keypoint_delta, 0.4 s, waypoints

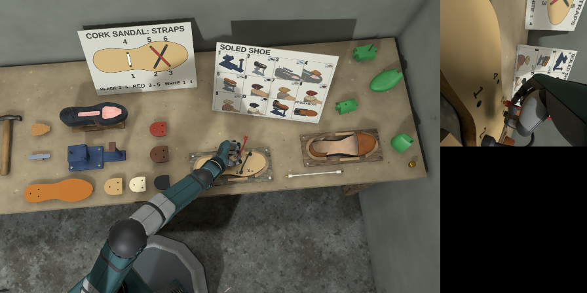R 83 1429 388, 78 63 7, -8 -1 100, 0, tips 17 35 107, 18 56 108, 7 44 69. Base. Camera 1482, 0 96 28, 100 0 0

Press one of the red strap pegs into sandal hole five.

R500503497499502500500498509t501509495i502490494m500500497
